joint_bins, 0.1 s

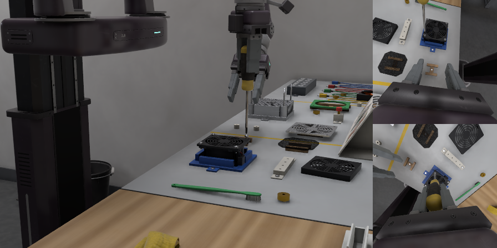R joints -27 26 28 91 0 36 159, 422 -9 1038, 0 0 -100, 74 -68 0, 30. L joints 16 32 50 89 66 45 11, 372 128 942, 1 -67 -74, -100 0 -1, 55. Torso joints 827. Base. Camera 731 -1068 1163, -39 89 -23, 92 40 0

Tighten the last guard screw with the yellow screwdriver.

129 128 128 128 131 129 82 0 128 128 128 128 128 128 128 150 128 128 128 128
